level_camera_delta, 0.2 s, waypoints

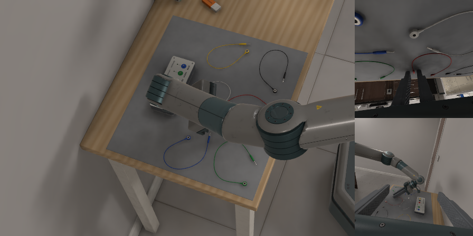R 9 1074 1083, -26 23 -94, -96 0 27, 128. L 37 1392 684, 77 64 -7, 9 0 100, 16. Camera 1409, -9 89 45, 99 10 0

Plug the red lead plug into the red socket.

R500500500500500500500 L500500500500500500484
